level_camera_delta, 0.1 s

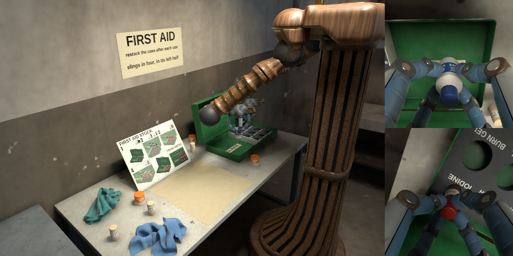R 405 770 1941, 5 99 14, -85 11 -52, 18, tips 0 -18 178, 19 0 178, 0 20 178, -19 0 178. L 266 699 1566, 0 100 0, 3 0 -100, 33, tips 0 27 179, 26 1 178, 0 -26 178, -27 1 178. Base. Camera 1678, -2 40 92, 100 5 0

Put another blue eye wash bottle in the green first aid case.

R500505500500500500485t501510495i483499491m501482490r515501492 L500500500500500500485t500486493i480503489m500519491r518502491 B500500500
